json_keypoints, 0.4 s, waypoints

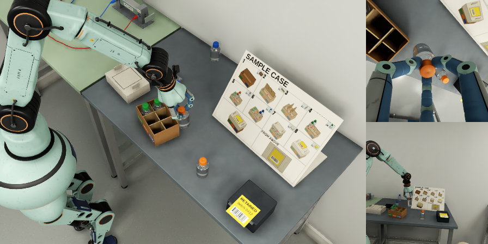R 427 -265 194, 28 -10 -96, 19 -97 16, 20, tips 0 -17 146, 15 8 145, -17 9 145. Base. Camera -41 -926 1217, 35 48 -80, 80 -60 -1
{"arm": {"points": [393.9, -252.0, 309.0, 423.2, -245.2, 191.1, 430.7, -283.8, 197.5], "thumb": [0.0, -17.4, 145.6], "index": [14.8, 8.3, 144.8], "middle": [-16.9, 9.3, 145.4]}, "base": [0.0, 0.0, 0.000]}

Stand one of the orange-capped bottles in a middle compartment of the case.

{"arm": {"points": [344.8, -149.9, 289.0, 362.0, -139.7, 170.1, 372.9, -162.0, 172.3], "thumb": [0.0, -1.8, 137.8], "index": [-1.8, -1.2, 134.9], "middle": [1.5, -4.2, 133.4]}, "base": [-0.1, 0.0, 0.000]}
